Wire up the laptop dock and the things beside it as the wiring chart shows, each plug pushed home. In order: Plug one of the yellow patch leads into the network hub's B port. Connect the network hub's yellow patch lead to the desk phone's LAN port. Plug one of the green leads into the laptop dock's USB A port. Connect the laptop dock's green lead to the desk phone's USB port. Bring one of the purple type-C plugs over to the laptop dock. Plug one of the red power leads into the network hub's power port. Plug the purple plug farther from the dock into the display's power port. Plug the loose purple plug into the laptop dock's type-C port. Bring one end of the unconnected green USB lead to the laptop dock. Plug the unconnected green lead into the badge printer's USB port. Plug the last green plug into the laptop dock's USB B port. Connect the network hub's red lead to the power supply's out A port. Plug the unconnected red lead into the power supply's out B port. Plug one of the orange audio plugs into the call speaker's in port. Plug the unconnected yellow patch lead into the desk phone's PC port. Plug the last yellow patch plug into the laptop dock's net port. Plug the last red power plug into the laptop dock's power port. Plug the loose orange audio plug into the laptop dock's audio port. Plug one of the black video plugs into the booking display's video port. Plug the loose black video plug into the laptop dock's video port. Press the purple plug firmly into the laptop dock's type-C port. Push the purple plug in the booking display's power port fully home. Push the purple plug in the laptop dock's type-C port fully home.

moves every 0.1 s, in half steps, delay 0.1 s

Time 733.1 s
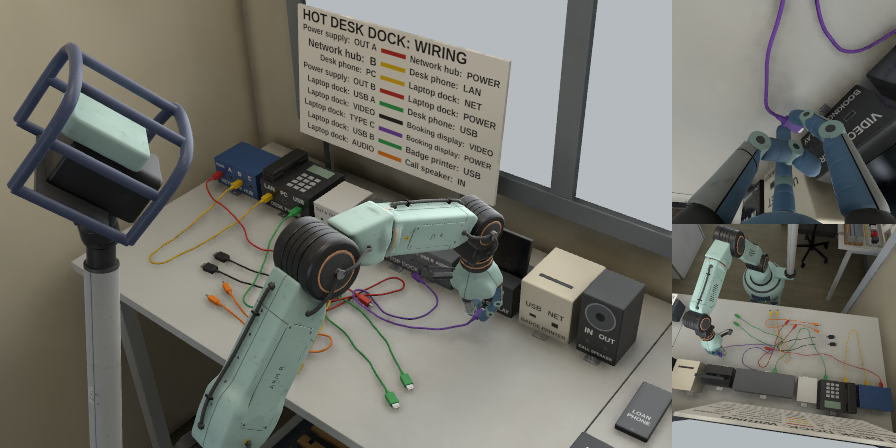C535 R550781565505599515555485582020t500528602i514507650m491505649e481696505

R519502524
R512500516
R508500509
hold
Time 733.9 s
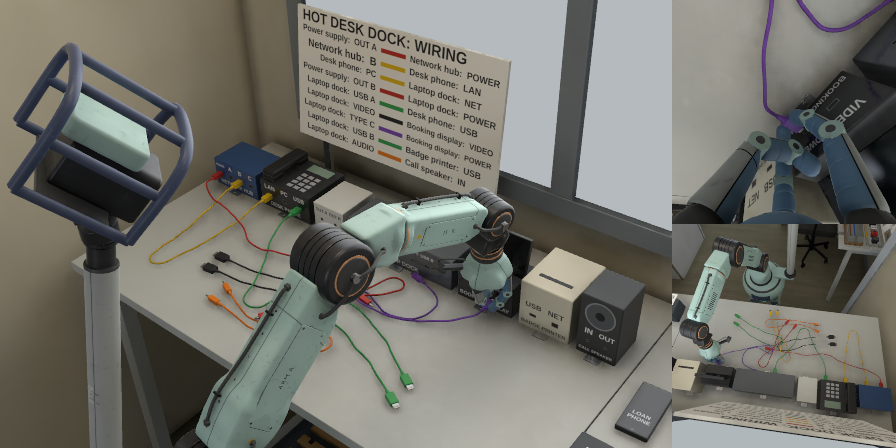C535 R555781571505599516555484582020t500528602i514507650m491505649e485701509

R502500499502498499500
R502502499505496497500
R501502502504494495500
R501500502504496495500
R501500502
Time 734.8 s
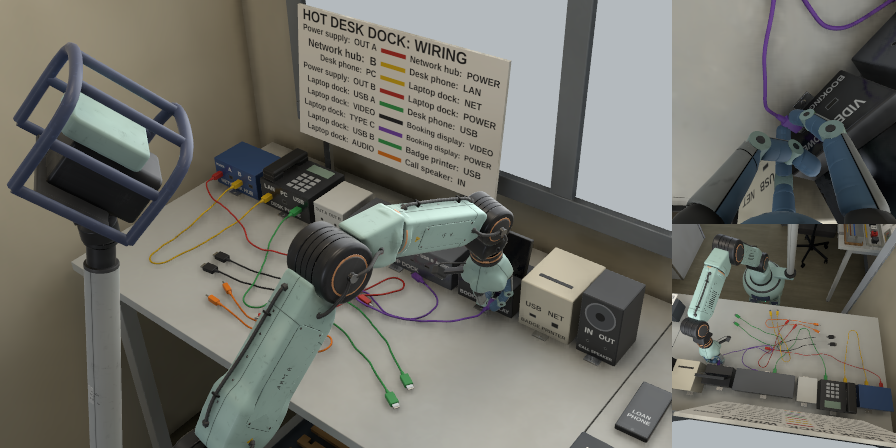C535 R556782572508598520551479583020t500528602i514507650m491504649e484700508

hold
R502500503
R504500502
hold
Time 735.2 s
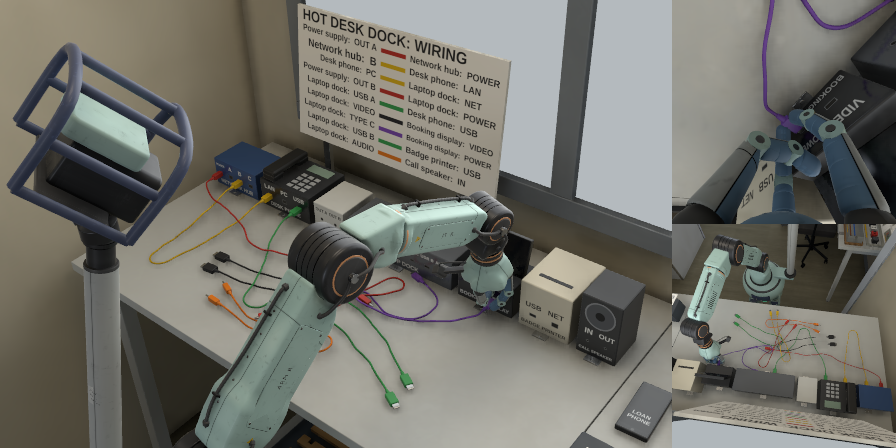C535 R556782572508598520551479583020t500529602i514507650m491504649e485700508

hold
hold
hold
hold
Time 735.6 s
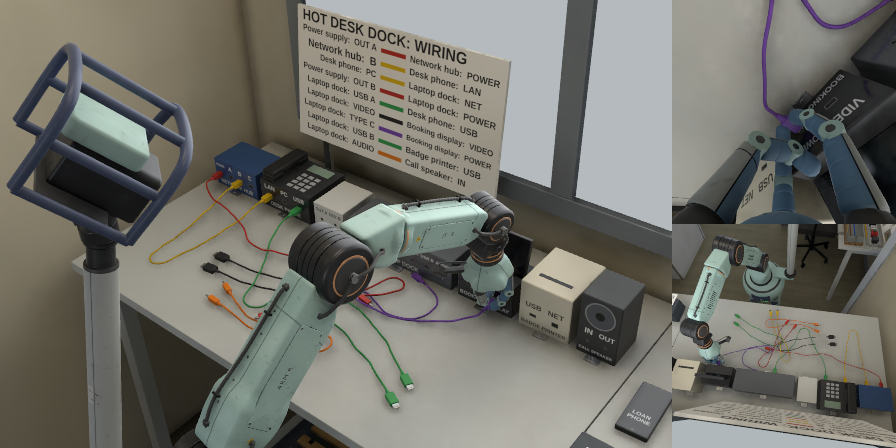C535 R556782572508598520551479583019t500528602i514507650m491504648e485700508

R501500502502502496500
R501500502506502494500
R500500500508502493500
R500500500508502493500
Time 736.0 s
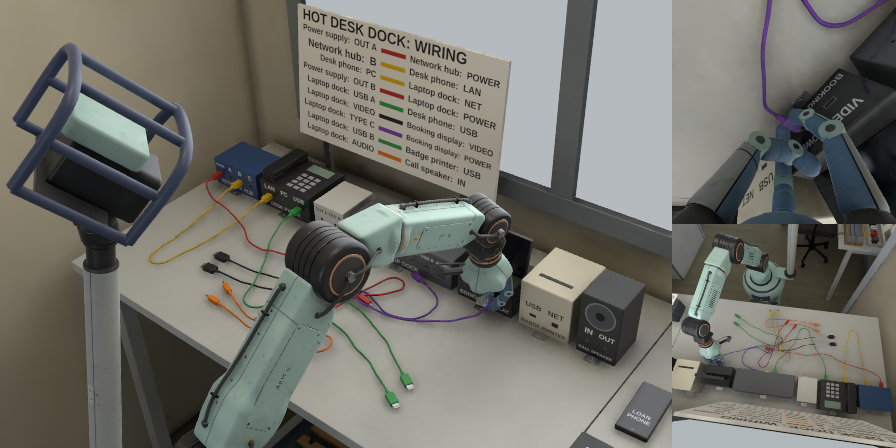C535 R556782572510597522551476582019t500529602i514507649m491504648e484699508

R500498500508502493500
R500500500506502494500
R500500500506502494500
R500500500508500493500
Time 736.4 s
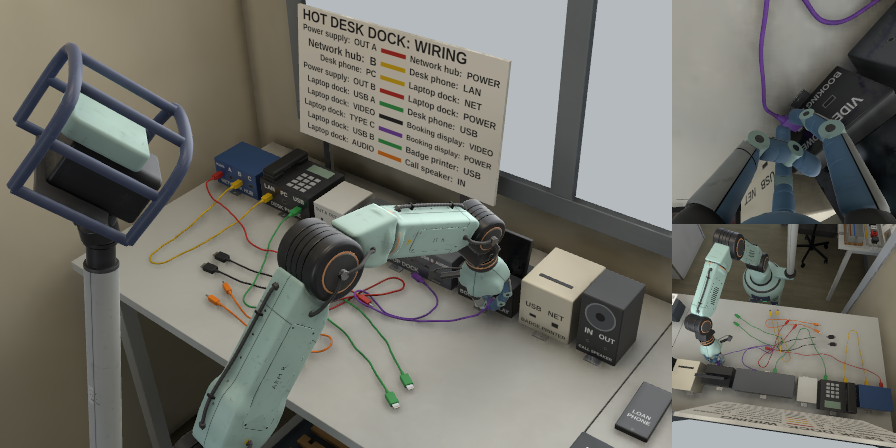C535 R556782572515595527551469580019t500529602i514507649m491504648e481696506

R500500500508500493500
R500500500508502493500
R500500500508502493500
R500500500506502494500
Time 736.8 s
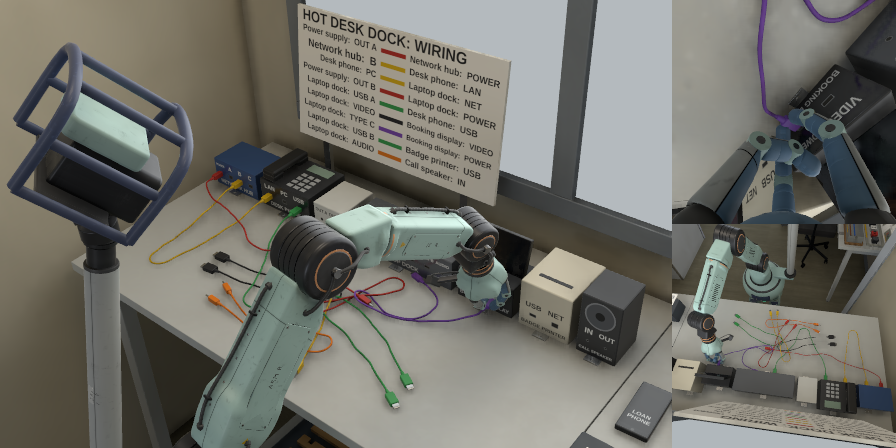C535 R556782572520593532550462578019t500528602i514507649m491504648e479694504

R503498501505502497500
R503498501
hold
hold
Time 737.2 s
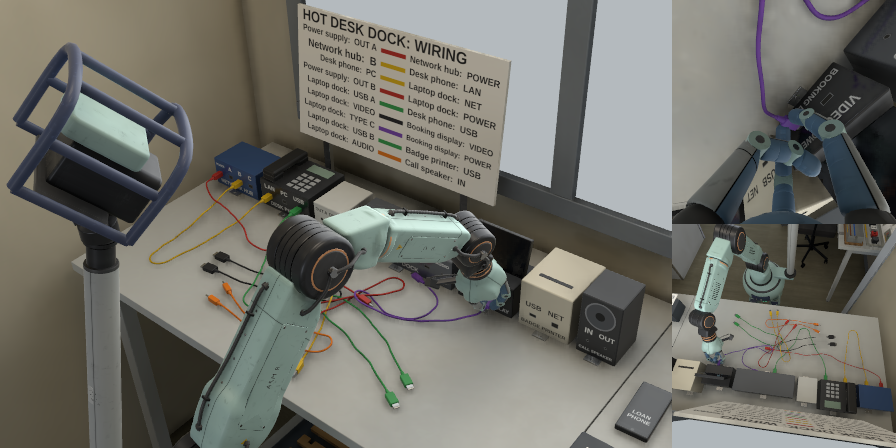C535 R556782572522591534550459576019t500529602i514506649m491504648e478693503

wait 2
R503500501500496500500
R503500501500492500500
R505498501500492500500
R505498501500494500500
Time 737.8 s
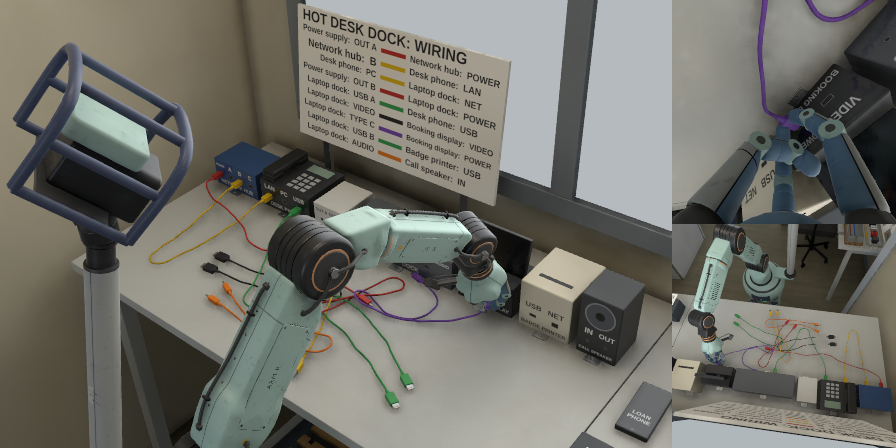C535 R556782572521591535548459578019t500528602i514507649m491503648e478693503

R504498502500500500500
R502500503502508499500
R500500504502512499500
R500498504500512500500
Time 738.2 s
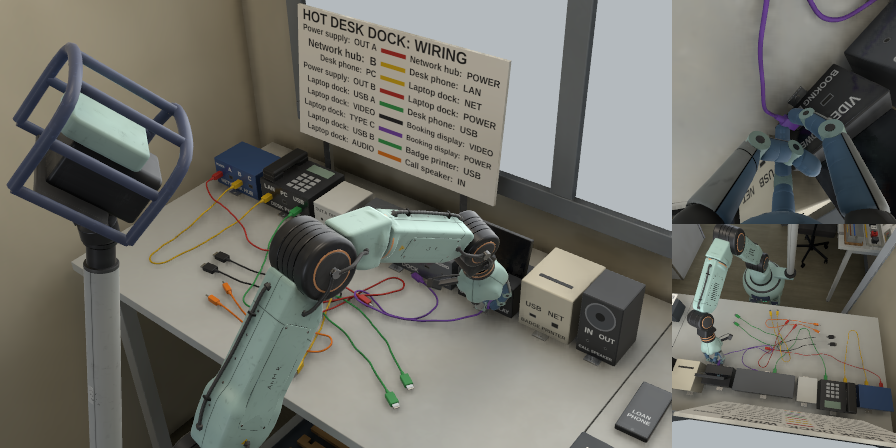C535 R556782572521591535548459578019t500529602i515506649m492503648e478693503

R500498504500510500500
R500498507499508498500
R502498503501502497500
R505500501502494499500
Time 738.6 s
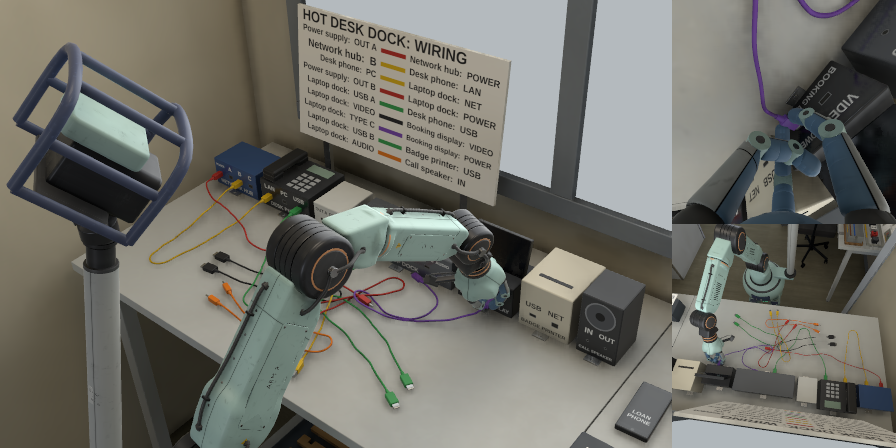C535 R556782573523592533553460574019t500528602i515506649m492502648e477693503

R506500499500492500500
R506500499500492500500
R504500500500496500500
R504500502500502500500
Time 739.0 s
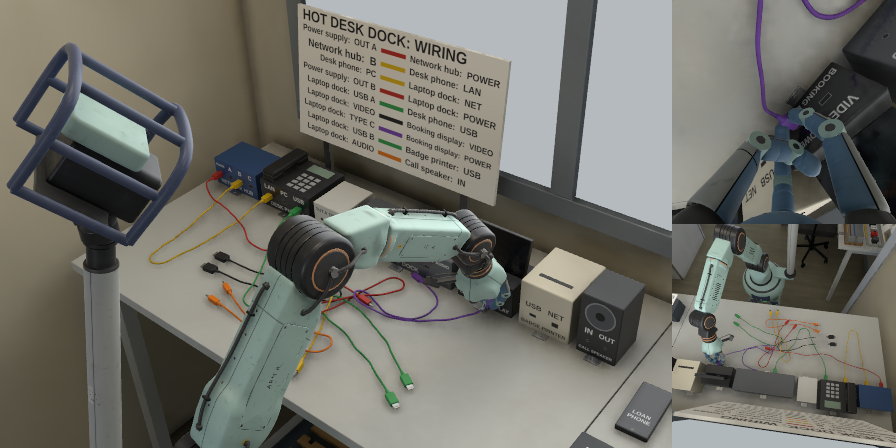C535 R556782573522591534549459577019t500529602i515506649m492502647e478693503

hold
hold
hold
R504498500502498499500
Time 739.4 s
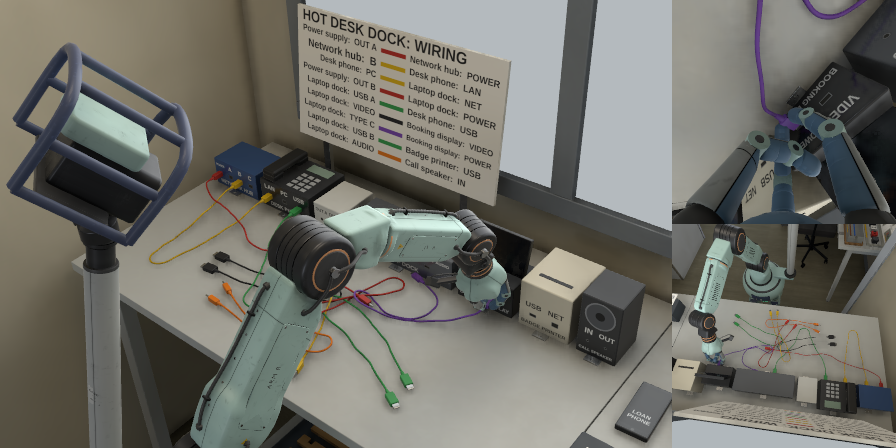C535 R556782573522592534550460577019t500529602i515505649m492502647e478693503

R505498501502494499500
R507498500500494500500
R507498500500496500500
R504500502500502500500
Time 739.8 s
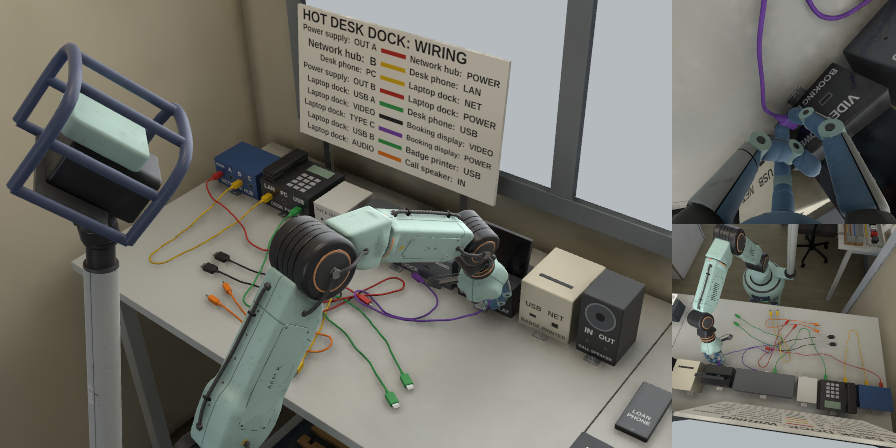C535 R557782572520591535547460578018t500528602i515505649m493501647e478693503

R502500503500508500500
R502498503500512500500
R500498504501514497500
R500500504501514497500
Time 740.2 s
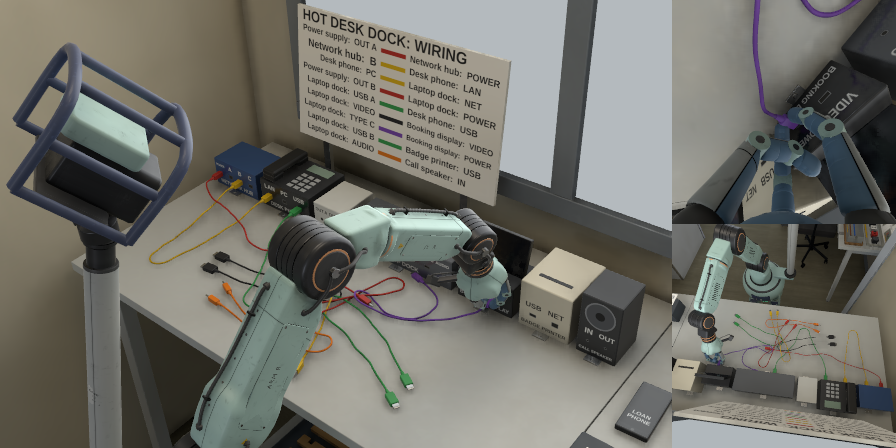C535 R557781573522592534552460575018t500529602i515505649m493501647e478693503

R501498506500512500500
R504498502500502500500
R507500500500494500500
R507500500500492500500
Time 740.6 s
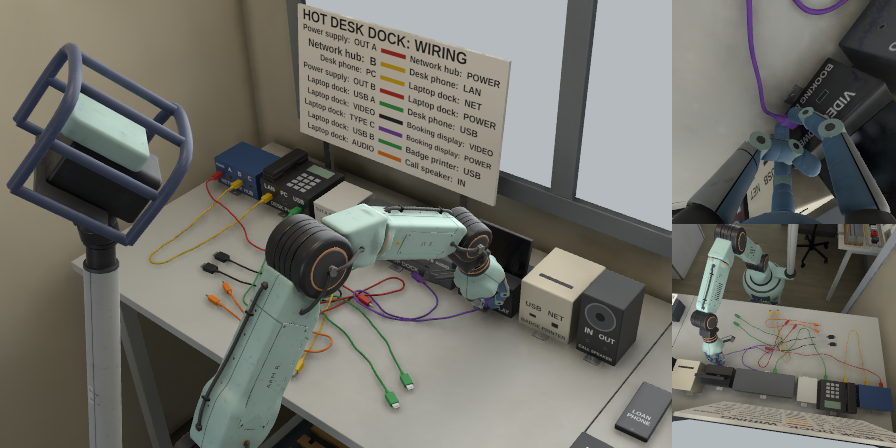C535 R556781573524591532555460573018t500528602i515505649m493501647e477693503

R507500500502492499500
R505500501502498499500
hold
hold
